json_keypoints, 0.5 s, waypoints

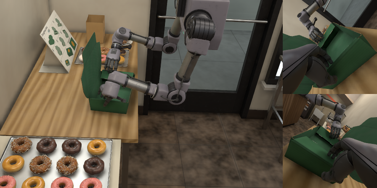R 434 -173 919, 7 30 -95, 15 94 30, 50, tips 15 15 124, 23 80 126, 5 80 125, -14 80 122, -35 80 110. L 463 120 906, 32 -20 -93, 11 98 -18, 35, tips 15 -21 124, 23 -72 125, 5 -71 126, -13 -72 122, -33 -73 109. Base. Camera 343 1507 1922, -4 -82 -57, -100 1 5
{"right": {"points": [425.6, -208.7, 1033.5, 428.9, -206.1, 908.5, 439.2, -139.8, 929.9], "thumb": [15.0, 14.6, 124.4], "index": [23.5, 80.2, 125.5], "middle": [5.0, 79.7, 125.4], "ring": [-13.7, 79.6, 121.6], "little": [-35.0, 80.2, 109.7]}, "left": {"points": [425.1, 144.5, 1017.2, 466.5, 147.2, 901.2, 460.3, 93.0, 911.0], "thumb": [15.3, -21.5, 124.3], "index": [22.8, -72.3, 125.4], "middle": [5.0, -71.4, 125.5], "ring": [-13.0, -71.9, 121.6], "little": [-33.4, -72.6, 109.1]}, "base": [0.0, 0.0, 0.000]}

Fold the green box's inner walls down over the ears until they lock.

{"right": {"points": [425.5, -229.0, 1034.1, 425.5, -224.3, 908.5, 437.1, -154.5, 933.5], "thumb": [15.0, 11.9, 124.4], "index": [23.4, 82.9, 125.5], "middle": [5.0, 81.9, 125.3], "ring": [-13.5, 81.8, 121.6], "little": [-35.6, 82.3, 109.7]}, "left": {"points": [424.9, 144.7, 1017.1, 466.3, 147.0, 901.3, 460.2, 93.6, 910.9], "thumb": [15.4, -21.2, 124.6], "index": [22.8, -71.2, 125.1], "ring": [-12.7, -72.4, 121.6], "little": [-33.6, -72.8, 109.1]}, "base": [0.1, 0.0, 0.000]}
